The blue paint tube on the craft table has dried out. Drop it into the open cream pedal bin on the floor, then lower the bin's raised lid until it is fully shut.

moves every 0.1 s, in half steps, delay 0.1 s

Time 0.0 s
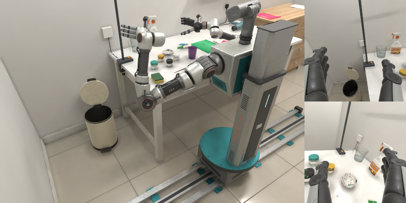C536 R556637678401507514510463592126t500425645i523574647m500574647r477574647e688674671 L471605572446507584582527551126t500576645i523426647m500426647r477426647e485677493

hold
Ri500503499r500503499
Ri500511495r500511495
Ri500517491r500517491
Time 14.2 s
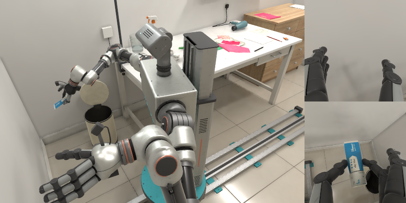C536 R352699538441581504468472591031t500474645i523580644m500523646r477586642e434652607 L441605327404507472474527593126t500576645i523426647m500426647r477426647e521676317

R518576575501514490500t500508498i500498501m500487496e536506523
R516574573499514490500t500510497m500486495
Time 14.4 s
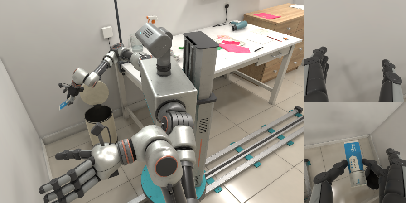C536 R354708547445583507472473592032t500473645i523579645m500523646r477586642e438653610 L441605327404507472474527593126t500576645i523426647m500426647r477426647e521677318

R516576573499516492500
R518576573501516492500t500512496m500483494
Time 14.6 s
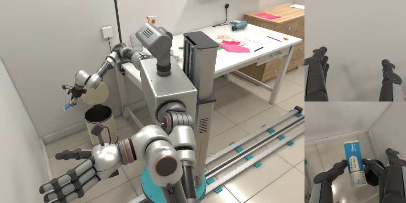C536 R356716555448585510476475594032t500473645i523578645m500523646r477586642e442654612 L441605327404507472474527593126t500576645i523426647m500426647r477426647e521677318

R516576573501514492500t500514496m500480493
R516576575502514494500t500516495m500477491
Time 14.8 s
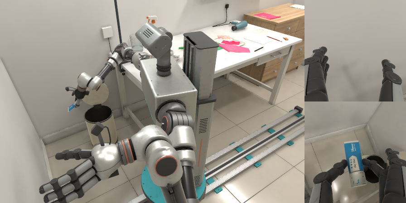C536 R358725563452587514482475595032t500473645i523578645m500523646r477586642e445655614 L441605327404507472474527593126t500576645i523426647m500426647r477426647e521677318

R516576575500516494500t500517494m500475490
R516576573500516494500t500519493m500472488
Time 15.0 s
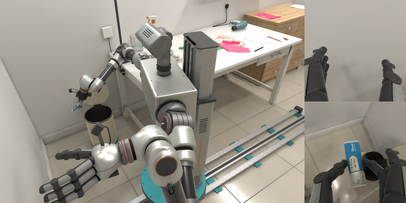C536 R360734572455588517486475596031t500474645i523578645m500522646r477586642e447656615 L441605327404507472474527593126t500576645i523426647m500426647r477426647e521677318

R516576573502514496500
R514576573502514496500
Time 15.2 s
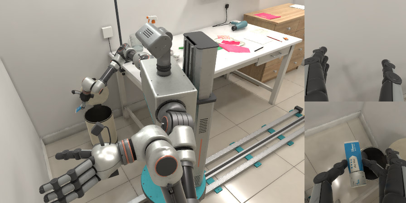C536 R361743580458589519492476597030t500474644i523578645m500522646r477586642e449657616 L441605327404507472474527593126t500576645i523426647m500426647r477426647e521676318

R514576575500516496500
R516578573500516498500e498512496
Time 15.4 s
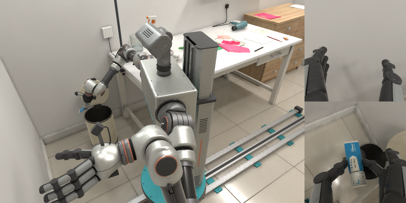C536 R363751589461589522496475597030t500474644i523578645m500522646r477586642e450659616 L441605327404507472474527593126t500576645i523426647m500426647r477426647e521676318

R516576573500514498500
R512574573500514498500
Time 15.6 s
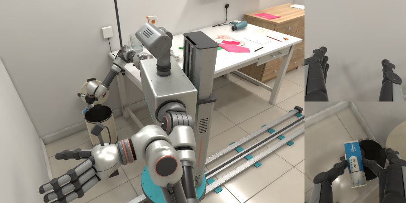C536 R365760597463590524502475597030t500474644i523578645m500522646r477586642e449660615 L441605327404507472474527593126t500576645i523426647m500426647r477426647e521676318

R514576573500516498500
R513570567500514500500
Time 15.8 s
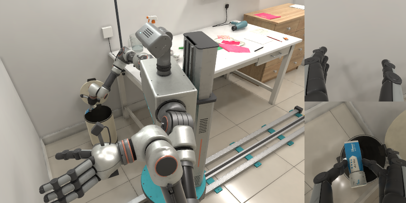C536 R366769606466590525507476597030t500474644i523578645m500522646r477586642e448663614 L441605327404507471474527593126t500576645i523426647m500426647r477426647e521677318

R511562559500512500500
R507546544500510500500
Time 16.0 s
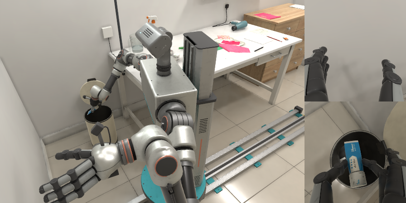C536 R367777613467591527512476596030t500474644i523578645m500522646r477586642e447666613 L441605327404507472474527593126t500576645i523426647m500426647r477426647e521677318

R504528528500506502500
R503512512
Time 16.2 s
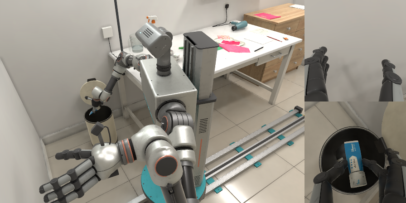C536 R368783619469591528516476596030t500474644i523578645m500522646r477586642e446670611 L441605327404507472474527593126t500576645i523426647m500426647r477426647e521677318

Rt500516495m500477491
R500498500t500510497i500499500m500485495
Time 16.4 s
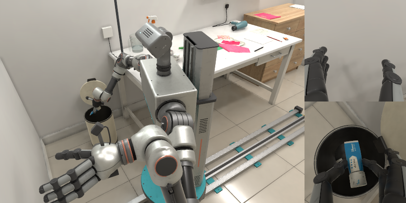C536 R368784620468591528517476596030t500474644i523578645m500522646r477586642e446671611 L441605327404507471474527593126t500576645i523426647m500426647r477426647e521677318

Rt500507498m500488496
Rt500506499m500491498
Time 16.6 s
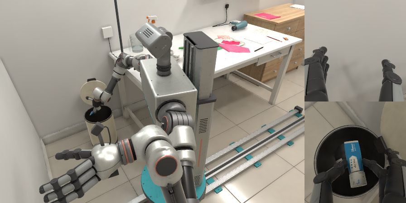C536 R368784620468591528517476596030t500474644i523577645m500522646r477586642e446671611 L441605327404507471474527593126t500576645i523426647m500426647r477426647e521677318

Rt500502499i500501500m500496499
R500498500t500501500m500499500
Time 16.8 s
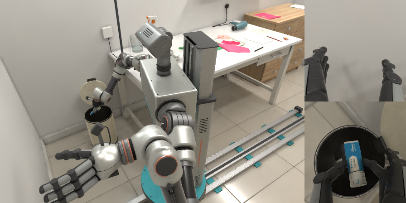C536 R368784620468590528517476596032t500473645i523577645m500523646r477586642e446671611 L441605327404507471474527593126t500576645i523426647m500426647r477426647e521677318

R500496500t500500499m500500499
R500492500t500499500m500501500
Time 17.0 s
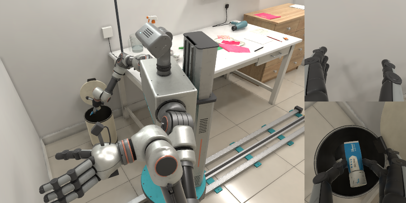C536 R368784620468590528517476596034t500472645i523578645m500524647r477586642e446671611 L441605327404507471474527593126t500576645i523426647m500426647r477426647e521677318

R498484500504500498500t500498500m500501500
R498474500510498495500t500496500i500504498m500505500r500503498
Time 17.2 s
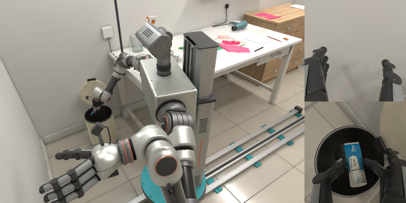C536 R369783620469590529517476595036t500471645i523578645m500525647r477586642e447670611 L441605327404507471474527593126t500576645i523426647m500426647r477426647e521677318

R496452500515496493500t500496500i500513493m500506500r500509494
R492432503521494490500t500498500i500514492m500505500r500512491e497468508
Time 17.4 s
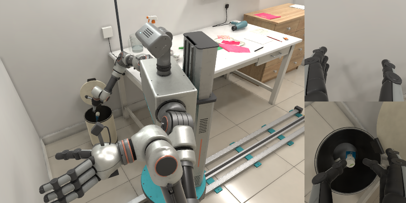C536 R368779621470590533516471594040t500470645i523580645m500527647r477587641e447669612 L441605327404507471474527593126t500576645i523426647m500426647r477426647e521677318

R493414511525494488500t500499500i500514492m500502500r500511491
R491404515525492486500i500511492r500508493
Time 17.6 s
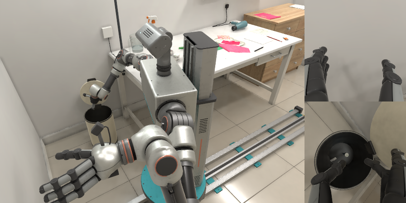C536 R367771621472587540512462592044t500468645i523589639m500530647r477594636e447665613 L441605327404507471474527593126t500576645i523426647m500426647r477426647e521677318

R492402523521492484500i500510492r500508494
R492404529517492487500i500508493r500506495
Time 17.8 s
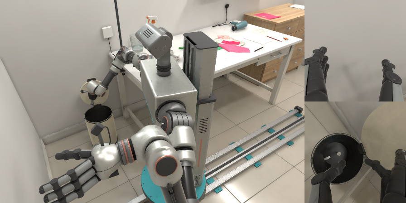C536 R367759623476585547507453588044t500468645i523596635m500530647r477596635e448661614 L441605327404507471474527593126t500576645i523426647m500426647r477426647e521676317

R493408537513490489500r500506495
R491410545509490489500
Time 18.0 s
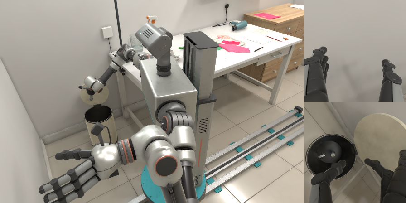C536 R366749627478583551501448585044t500468645i523600631m500530647r477600631e449658616 L441605327404507471474527593126t500576645i523426647m500426647r477426647e521676317

R492414555503488492500
R491420565498488494500
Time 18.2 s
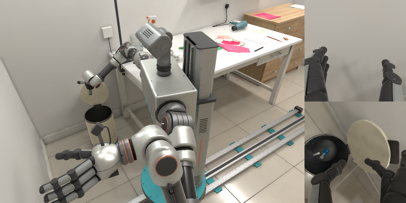C536 R365738632479583552496446584044t500468645i523602629m500530647r477603629e452655617 L441605327404507471474527593126t500576645i523426647m500426647r477426647e521676317

R492426573492488497500
R494434579486486499500
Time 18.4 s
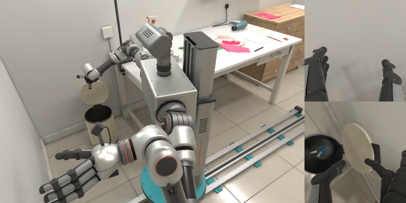C536 R364730640478584549491448585044t500468645i523602629m500530647r477603629e456652619 L441605327404507471474527593126t500576645i523426647m500426647r477426647e521676318

R496446579482486501500
R495456571482488503500
